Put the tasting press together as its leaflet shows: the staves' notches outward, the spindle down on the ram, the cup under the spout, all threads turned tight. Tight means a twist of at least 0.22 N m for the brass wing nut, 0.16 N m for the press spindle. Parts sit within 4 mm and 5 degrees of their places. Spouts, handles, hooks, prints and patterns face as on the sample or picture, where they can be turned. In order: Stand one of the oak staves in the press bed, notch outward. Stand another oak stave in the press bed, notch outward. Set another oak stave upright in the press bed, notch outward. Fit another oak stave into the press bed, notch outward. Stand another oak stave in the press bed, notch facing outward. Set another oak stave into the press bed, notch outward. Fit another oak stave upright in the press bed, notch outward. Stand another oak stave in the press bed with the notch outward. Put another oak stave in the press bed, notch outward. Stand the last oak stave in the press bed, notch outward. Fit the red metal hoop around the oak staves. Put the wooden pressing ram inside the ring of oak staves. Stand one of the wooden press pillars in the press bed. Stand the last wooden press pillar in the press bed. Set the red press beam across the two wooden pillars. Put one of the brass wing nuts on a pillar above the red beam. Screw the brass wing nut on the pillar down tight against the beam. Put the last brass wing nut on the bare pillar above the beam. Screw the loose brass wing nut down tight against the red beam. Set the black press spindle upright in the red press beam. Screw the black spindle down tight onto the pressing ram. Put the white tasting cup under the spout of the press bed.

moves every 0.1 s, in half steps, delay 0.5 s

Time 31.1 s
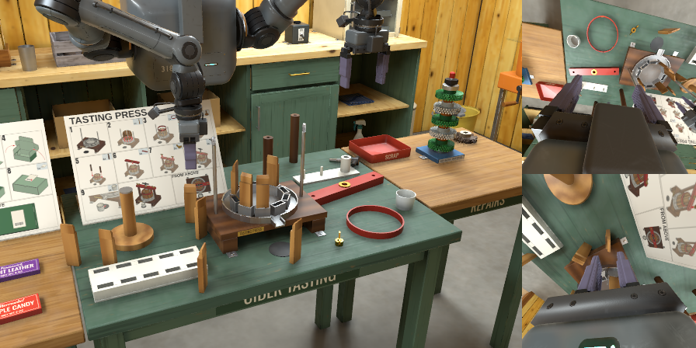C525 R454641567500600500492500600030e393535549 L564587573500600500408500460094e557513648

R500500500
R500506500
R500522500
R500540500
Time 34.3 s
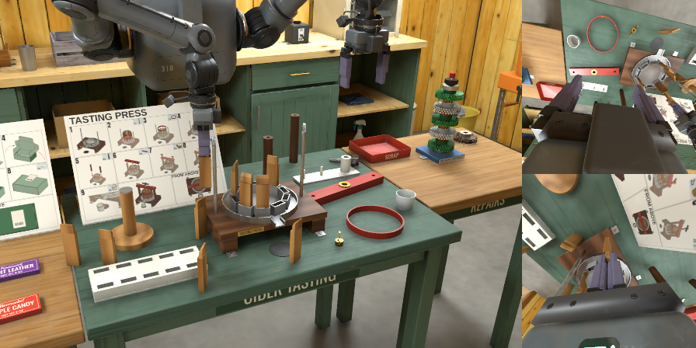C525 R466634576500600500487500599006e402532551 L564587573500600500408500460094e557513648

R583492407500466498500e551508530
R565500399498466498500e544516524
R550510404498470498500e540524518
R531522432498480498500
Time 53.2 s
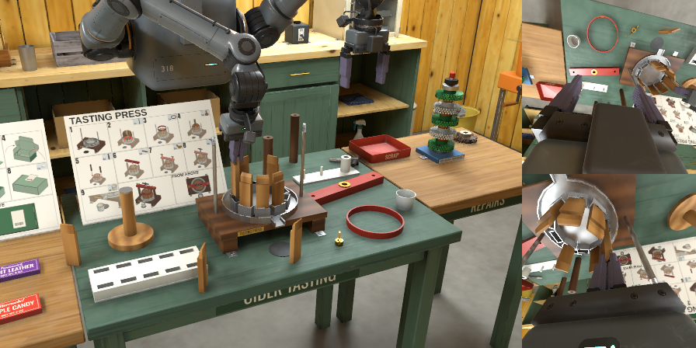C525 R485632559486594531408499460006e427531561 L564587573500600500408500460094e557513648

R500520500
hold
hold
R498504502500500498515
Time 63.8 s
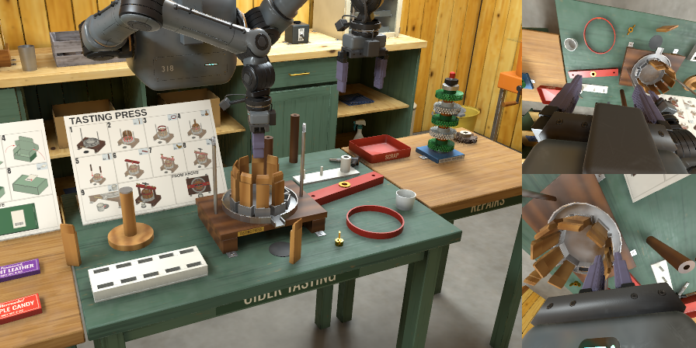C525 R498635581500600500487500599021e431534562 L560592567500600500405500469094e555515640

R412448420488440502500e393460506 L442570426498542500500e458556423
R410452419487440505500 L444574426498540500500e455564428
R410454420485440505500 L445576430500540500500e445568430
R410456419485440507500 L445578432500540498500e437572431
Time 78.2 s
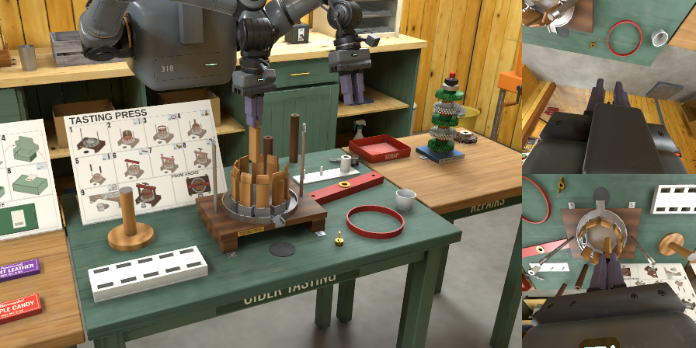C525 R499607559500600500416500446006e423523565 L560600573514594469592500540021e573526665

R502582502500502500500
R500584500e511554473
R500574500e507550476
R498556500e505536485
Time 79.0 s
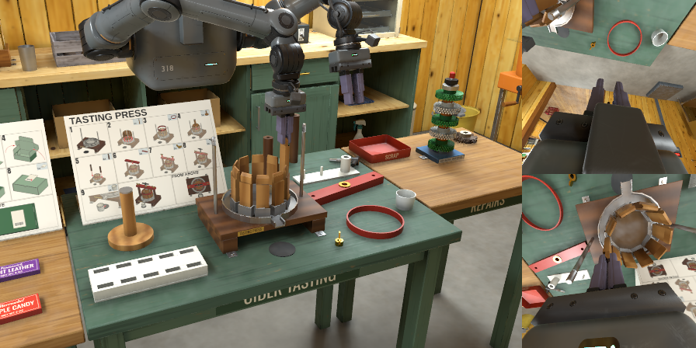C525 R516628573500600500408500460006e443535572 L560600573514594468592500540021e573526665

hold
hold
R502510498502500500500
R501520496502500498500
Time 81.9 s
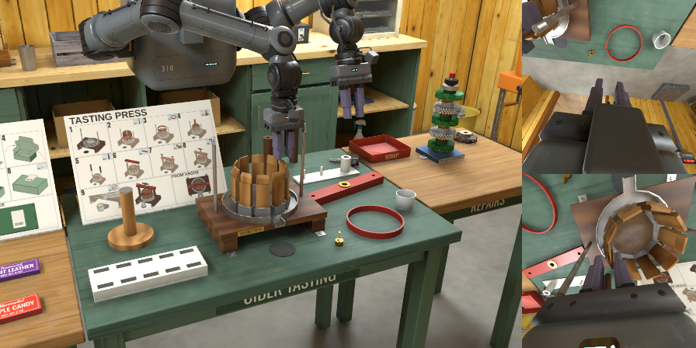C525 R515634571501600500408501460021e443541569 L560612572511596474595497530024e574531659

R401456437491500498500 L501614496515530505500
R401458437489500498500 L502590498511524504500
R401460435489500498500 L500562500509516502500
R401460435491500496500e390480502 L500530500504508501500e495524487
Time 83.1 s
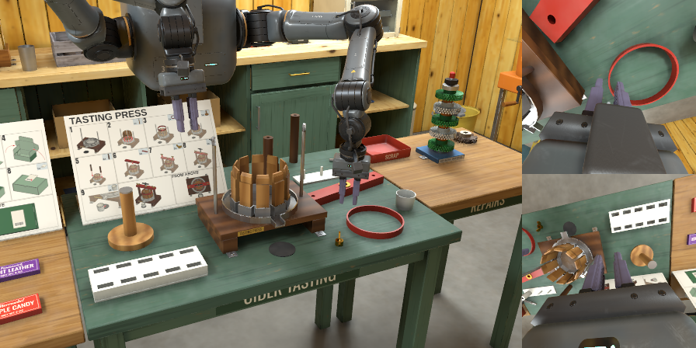C525 R456603534510597480409501460021e377520558 L561668569500600500598500479024e573561631

R456520472494500499500
R479516486
R495506495
hold
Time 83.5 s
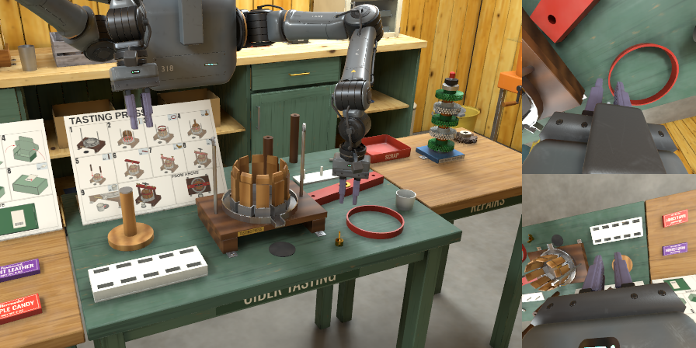C525 R433597519513595473408501460021e355523563 L560668569500600500598500479024e573561631

hold
L500522500
L502542500
L500552502
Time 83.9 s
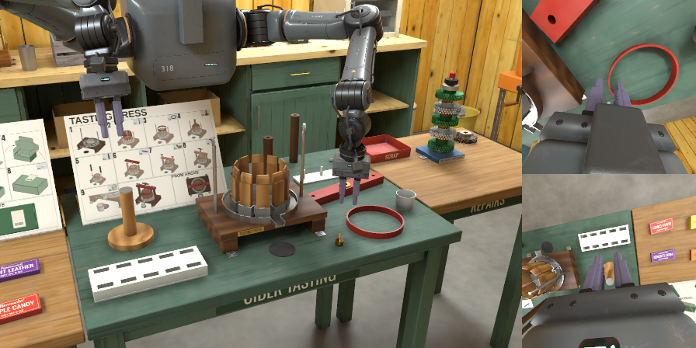C525 R422600513514594469408500460021e346529564 L560668569500600500598500479024e573561631

L502552500
L502544500
L500530500
L500516500498500500476
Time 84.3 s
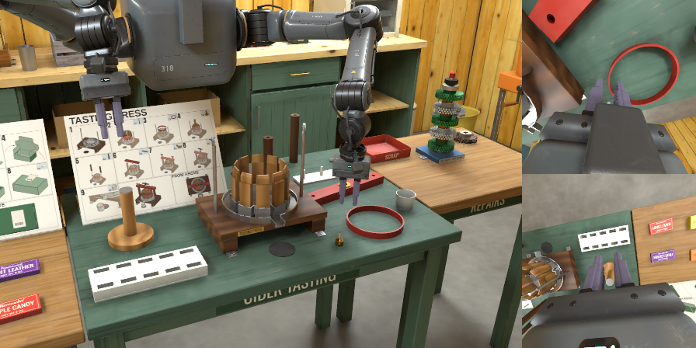C525 R422600512514594469408500460021e346529564 L561670569500600500598500479024e573562631

hold
hold
hold
hold
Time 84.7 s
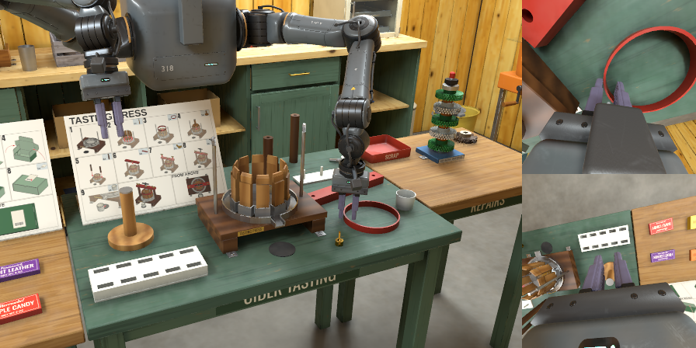C525 R422600512514594469408500460021e346529564 L561680569500600501598500479024e571568629

hold
hold
hold
L501470494500508500500e506490507
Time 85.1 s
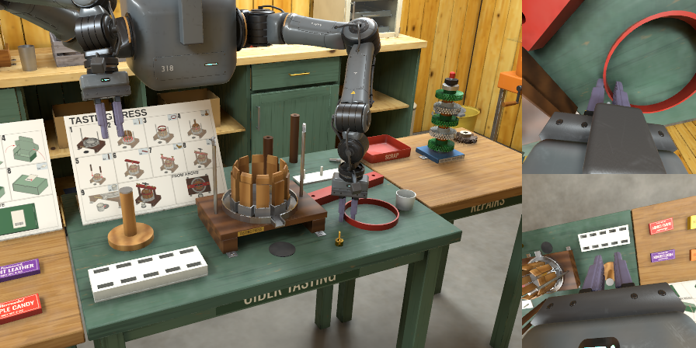C525 R422600513514594469408500460021e346529564 L561683570500600500598500481012e571570629

L499440494500518500500e507476513
L493412497504532499500e504454509
L483392495504544499500
L469386488504550499500
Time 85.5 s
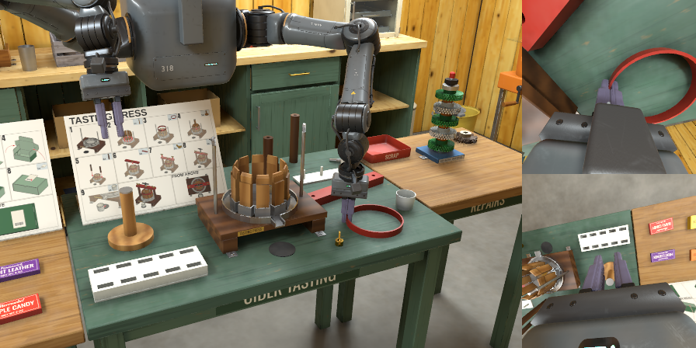C525 R422600513514594469408500460021e346529564 L561683569500600500598500480005e571570629

L456388487506552499500
L440396484506554499500e467428478
L427404484506554501500e457428472
L416414491506554501500e456436472
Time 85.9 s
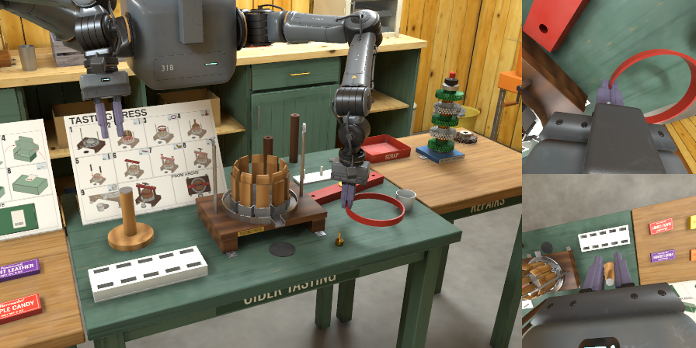C525 R422600512514594469408500460021e346528564 L559665568499600502591501458004e572561631

L407422497505552503500e456444476
L400436510505552503500e460450482
L397448525505552503500e458450486
L397460544505552505500e466456493
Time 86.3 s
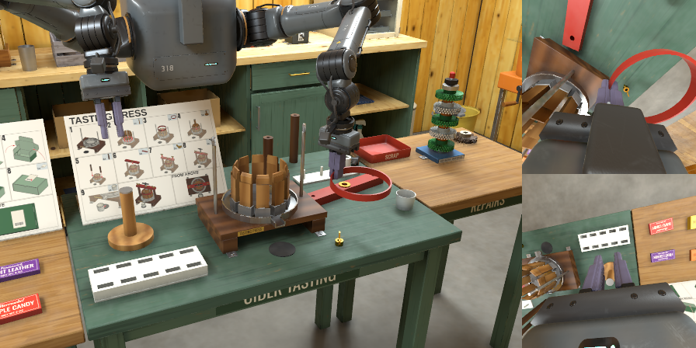C525 R422600512514594469408500460021e346529564 L548645566501600505571503429004e568550629

L402472559505552505500e475468499
L413490565505548505500e485482499
L431506561505542505500e491492496
L456520542503528504500
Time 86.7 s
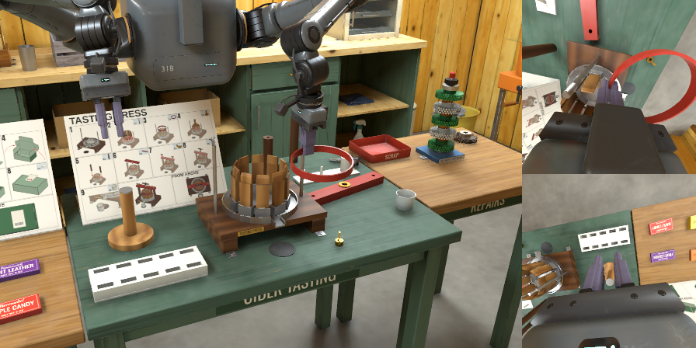C525 R422600512514594469408500460021e346529564 L528629567501600509537508407004e559537623

L478528521501514504500
L491522508
hold
hold
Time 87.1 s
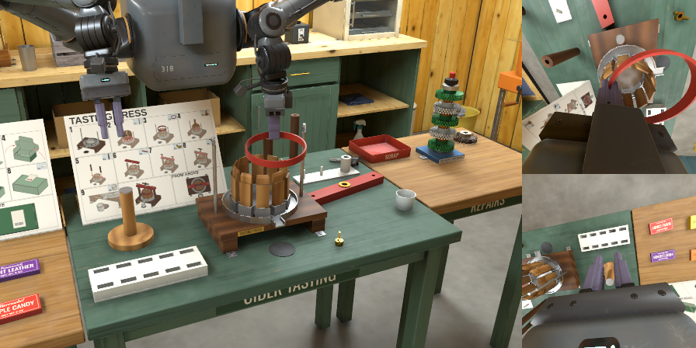C525 R422600513514594469408500460021e346529564 L508625579502599513499513401004e553529622

hold
hold
L500512498
L498524498498502498500
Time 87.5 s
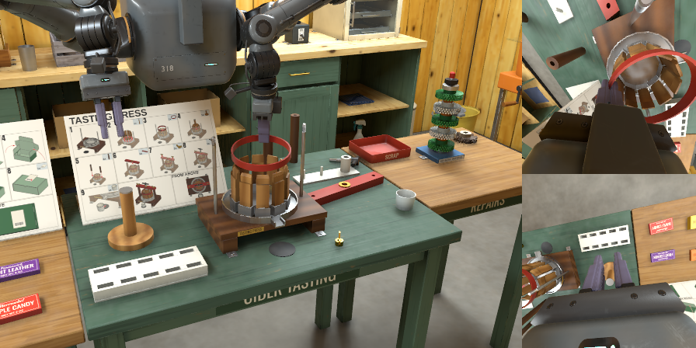C525 R422600512514594469408500460021e346529564 L503630584502599514489514402004e553531620

L498526498
L498522498
L500522498
L500520500
L500510500
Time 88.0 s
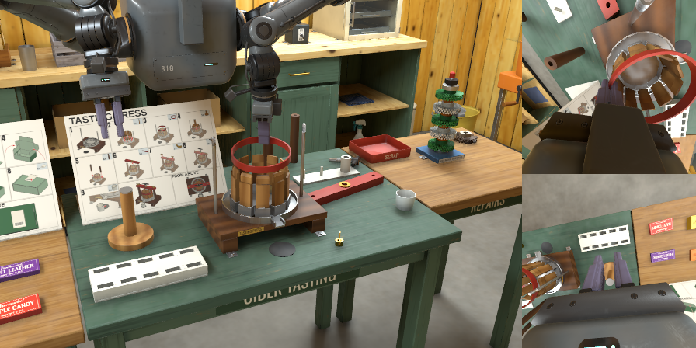C525 R422600512514594469408500460021e346529564 L503632584502599514489514402004e553532620

L500502500
hold
hold
L500500500500500500520
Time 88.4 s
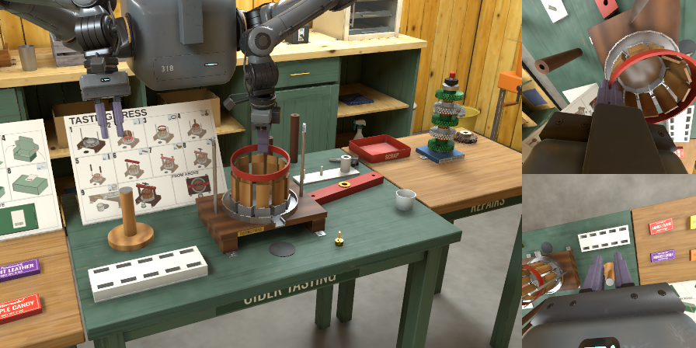C525 R422600512514594469408500460021e346529564 L503637584503599514488514402004e552535618

hold
hold
hold
hold
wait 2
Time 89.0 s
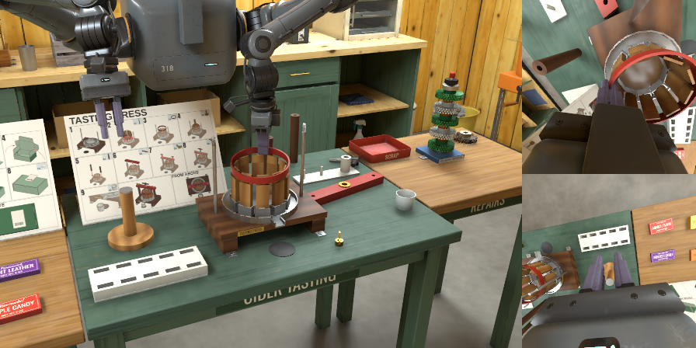C525 R422600512514594469408500460021e346529564 L503638584503599514488514402005e552536617

hold
R496518521504500501537 L501474496
R493538544511500504500 L502448491500494500500
R491560565516500507500e499508496 L512432487493468495500
R487576578518500510500e502510491 L527426484486440491500e507450545
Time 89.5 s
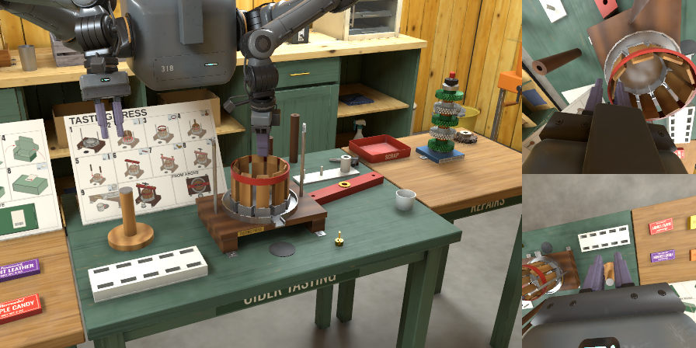C525 R422600512514594469408500460021e346529564 L503638584503599513488514402024e552536617

R487586584522500510500e505518485 L550430486482424490500e515446562
R488590580522500510500e510524480 L568436484478418490500e530466567
R488592570522500510500e517528474 L578446484476414495500e537480570
R490590559520500510500e521528473 L585454485477414497500e533478571
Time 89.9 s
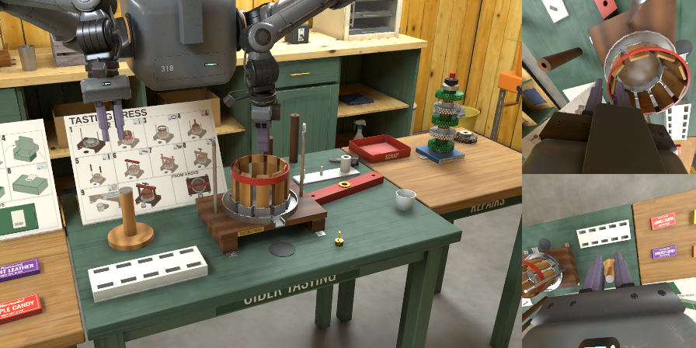C525 R422604517513595473408501460021e346530564 L503632583502599513490513401024e552533619

R494574540516500507500 L589460486476416501500e533488571
R496554521511500504500e514530479 L591462487474414503500
R499528506506500501500 L593466487475414505500
L593468487473416508500
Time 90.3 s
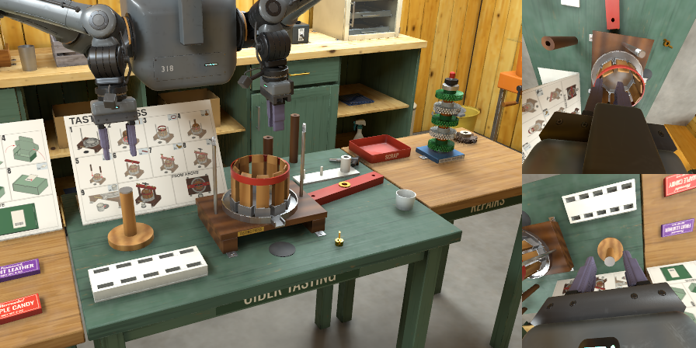C525 R419622535505599488408500460056e347534561 L513617579505600501542499409024e556524631

L591470487472418512500
R500500500 L590474490472422514500
L574482493478436513500e521522545
L554488493484454510500
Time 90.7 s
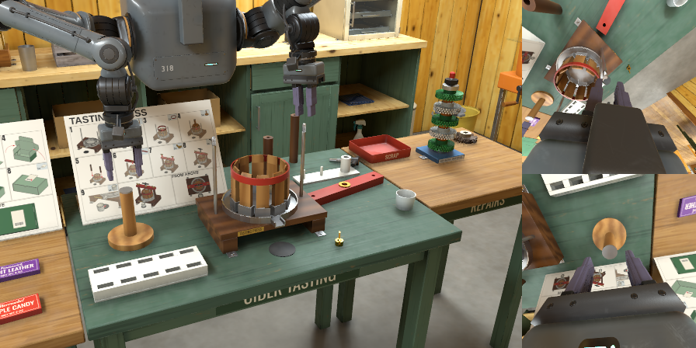C525 R417639544500600500408500460058e351540555 L532608576508599487589487456024e564522647

L528492496491476504500
L510498498496492501500
hold
hold
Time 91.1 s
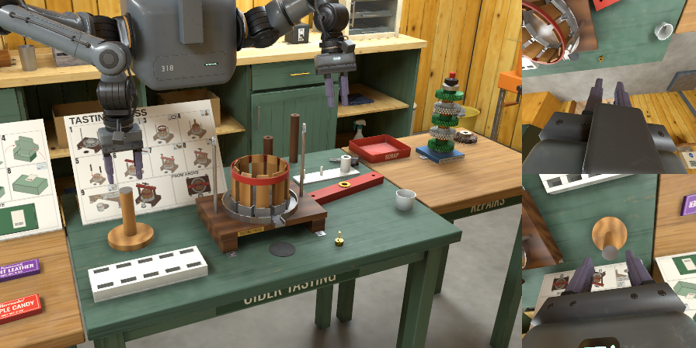C525 R417640544500600501408500460058e351541555 L552601574512596473598493519024e573528659

R500520500
R498538498e506526489
R498546498498500500500e503540485
R498544498e503536487
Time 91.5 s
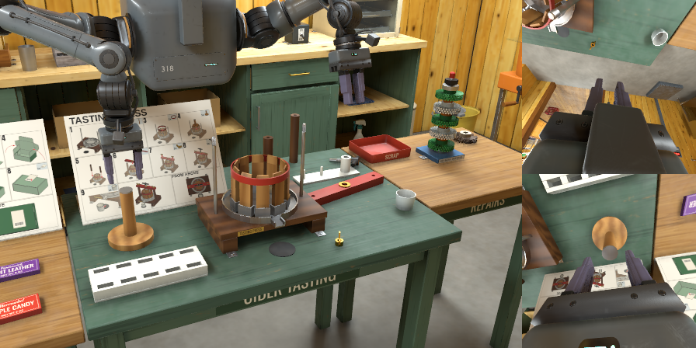C525 R417640544500600501408500460058e351541555 L560599573514594468592500540024e575530664

R498538500
R500528500
R500514500
hold
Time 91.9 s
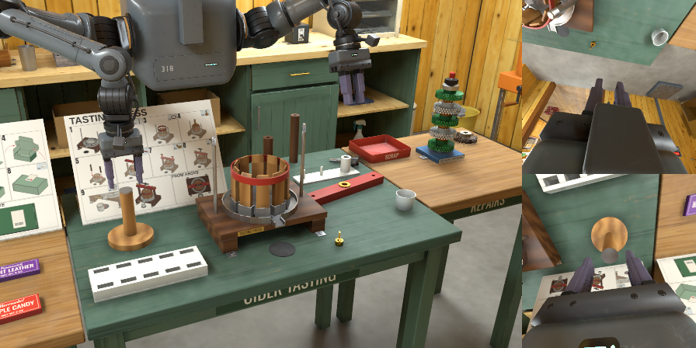C525 R417644544500600501408500460058e351544554 L560600573514594468592500540024e575531663

hold
R500500500500500500460
R500500500500500500460
R500500500500500500460
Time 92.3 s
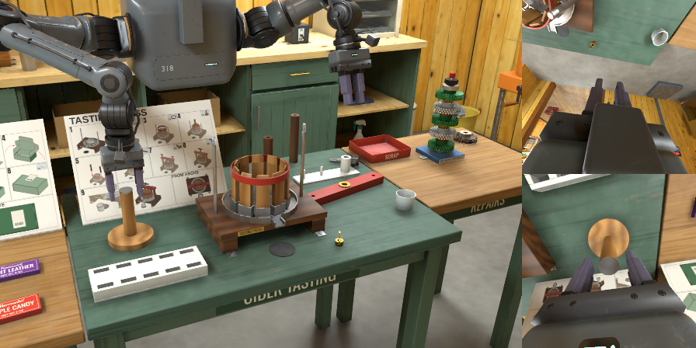C525 R417652544500600500408500460058e352550551 L560600573514594468592500540024e575530663

hold
hold
R500500500500500500460
R500500500500500500467
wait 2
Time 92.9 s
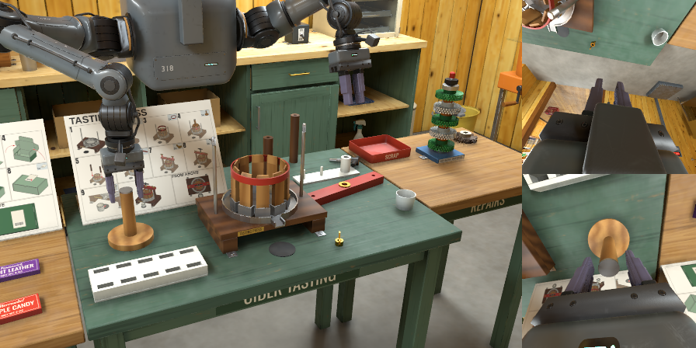C525 R417653544500600500408500460058e352550551 L560600573514594468592500540024e575530663

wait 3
R502470502500498500500
R506438509
R520414527500496500500
R534404548500496500500
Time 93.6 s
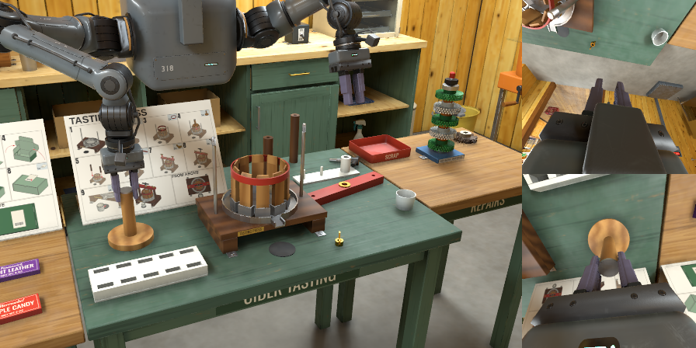C525 R417653544500600500408500460032e352550551 L560600573514594468592500540024e575530663

R548408566500494500500e533440510
R558420576500494500500e550436506
R569428580500494500500e568440504
R580436580502494500500e580442504
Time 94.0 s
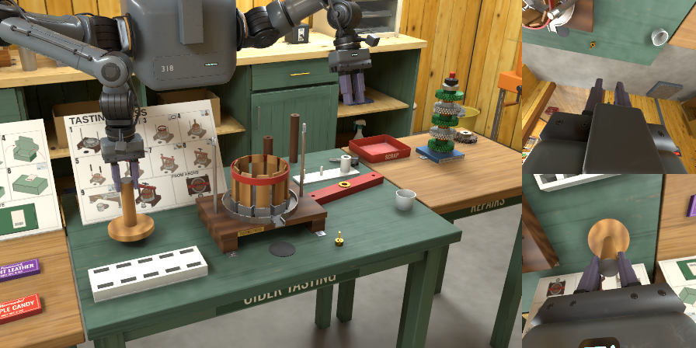C525 R418644545500600500409500459032e351547553 L560600573514594468592500540024e575530663

R589442574502496500500e593446507
R599444563502496500500e602452510
R610450549502494500500e609460514
R617454533500494500500e612466520
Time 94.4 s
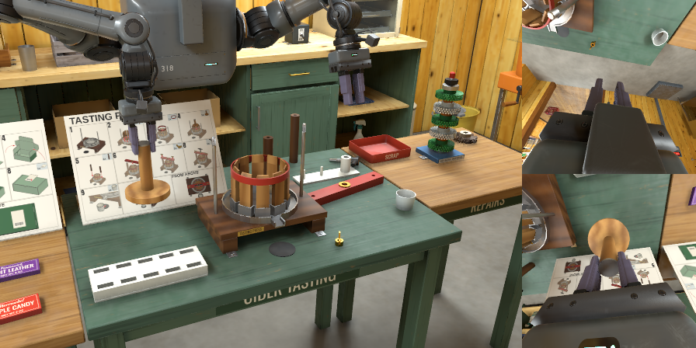C525 R431623562500600499411499455032e361532555 L560600573514594468592500540024e575530663

R621462512500494500500e609476523
R623466493500494498500e606482527
R621474475500494498500e600490530
R619480463500494498500e599496535
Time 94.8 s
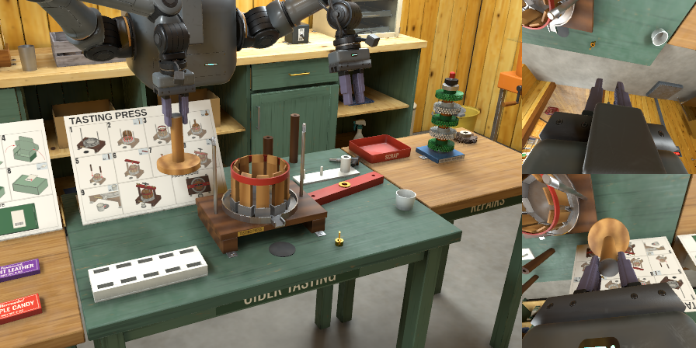C525 R452611575499600500413499451032e383521557 L560600573514594468592500540024e575530663

R612490457e593504536
R597498456498496498500
R563514467
R531526481
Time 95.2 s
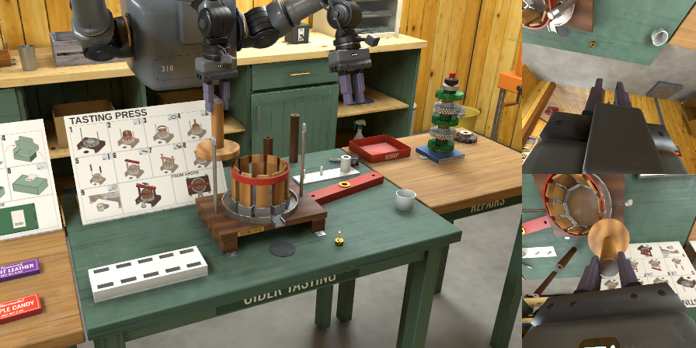C525 R475604576499600500415499448032e402517561 L560599573514594468592500540024e575530663

R509520492 L498500500
R502506498
hold
hold
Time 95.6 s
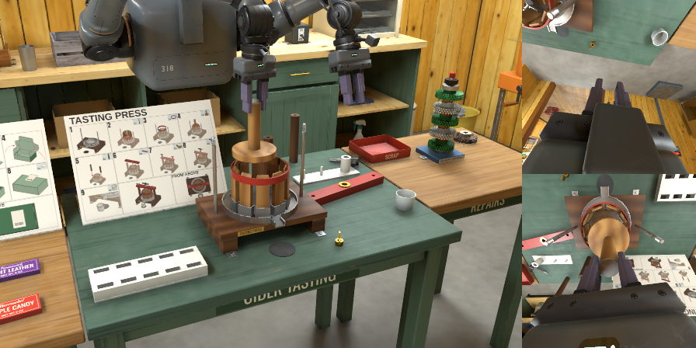C525 R499604567499600500417500445032e425519569 L560599573514594468592499540024e575530663

hold
R500510498502498500500
R500520498
R500530498
R500538500
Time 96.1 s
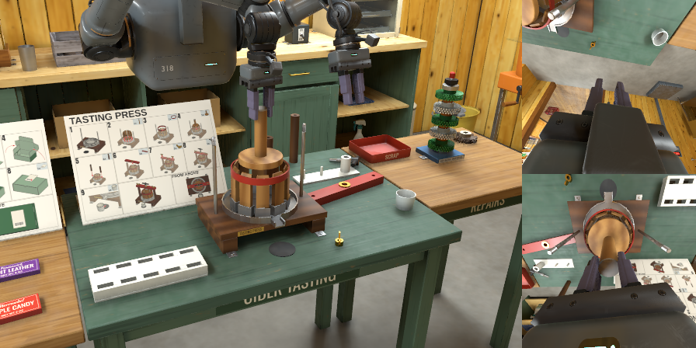C525 R500606566500600500416500445032e427520569 L560599573514594468592500540024e575530663

R498558502
R498572500
R500578500
R500576502
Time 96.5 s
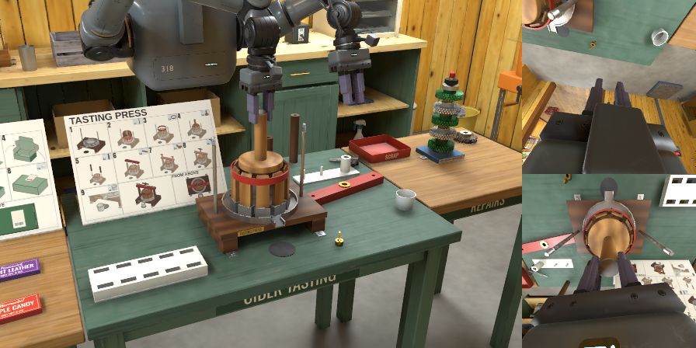C525 R500609565500600501417500444032e427522568 L560599573514594468592500540024e575530663

R500560502
R500540500
R500526498
R500520498
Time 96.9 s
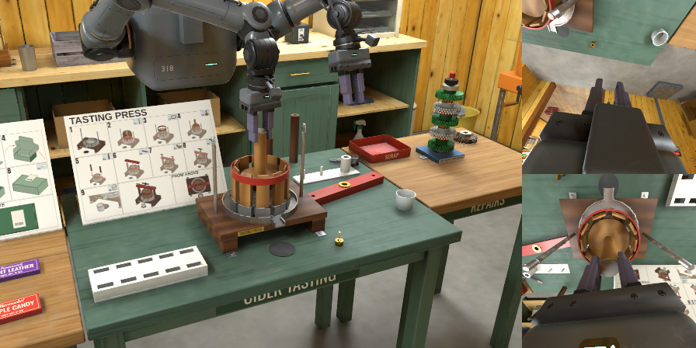C525 R500625565500600501417500444032e429531563 L560600573514594468592500540024e575530663

R500510500
R500502500
hold
hold
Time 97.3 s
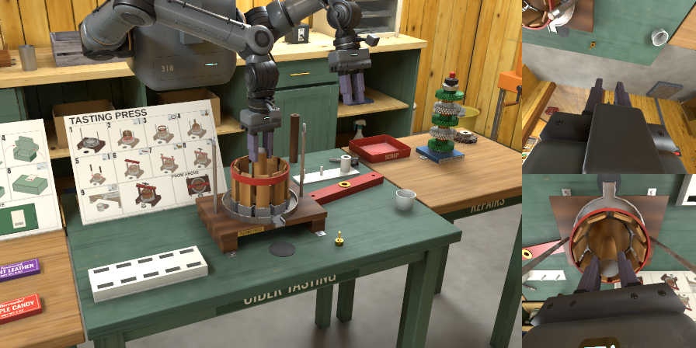C525 R500636566500600501417500444032e431537561 L560599573514594468592500540024e575530663

R498502500500500502515
hold
hold
R500502500500500500500
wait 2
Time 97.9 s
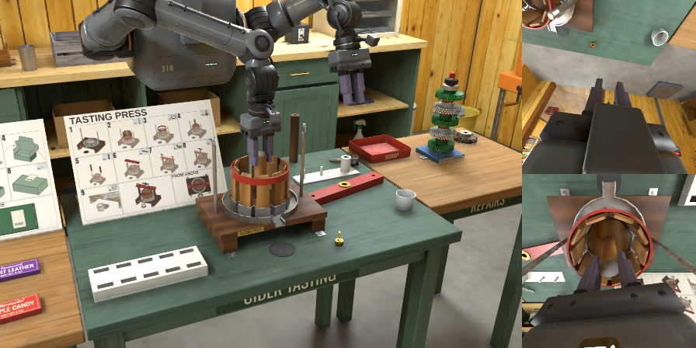C525 R500637566500600501417500444032e432538561 L560599573514594468592500540024e575530663

hold
hold
R500478500e495480507
R500454500
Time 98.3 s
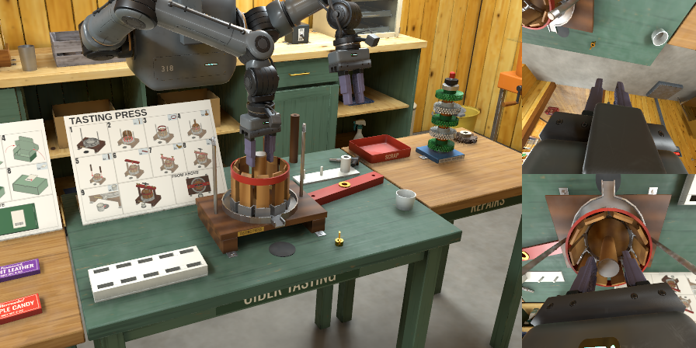C525 R500638566499600501417500444047e432538561 L560600573514594468592500540024e575530663

R500434500
R500420500
R500404498
R500394498
R502394500
R500402502
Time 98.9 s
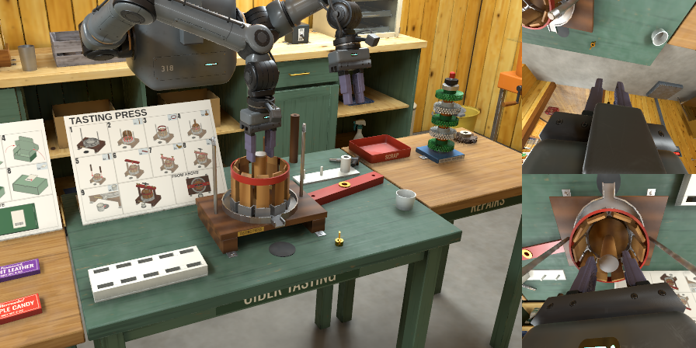C525 R500633566500600501417500444047e431534562 L560599573514594468592500540024e575530663

R500422502e495458536
R500446500e497464535
R500474500
R500492500
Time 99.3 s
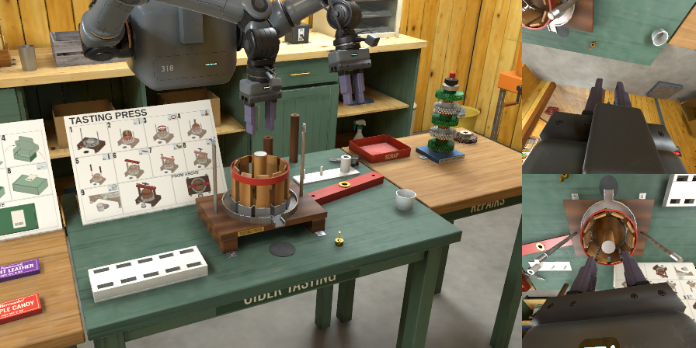C525 R500612565500600501417500444047e427524566 L560600573514594468592500540024e575530663

hold
hold
hold
R500494500e500492500 L500494500e500492500
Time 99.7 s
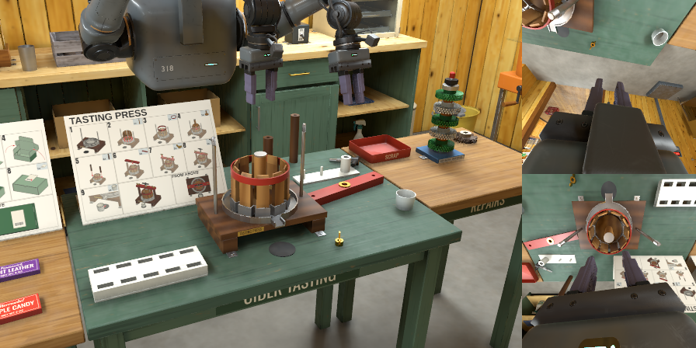C525 R500595566500600501417500444047e425514574 L560600573514594468592500540024e575530663

R500484500e500482502 L500482500e500482500
R500470498e500470500 L500470500e500470500
R500460498e500462500 L500460500e500462500
R502450500e501456504 L500450500e498456500
R500452500e501458504 L500452500e498458500
R500458500e500460502 L500458500e500460500
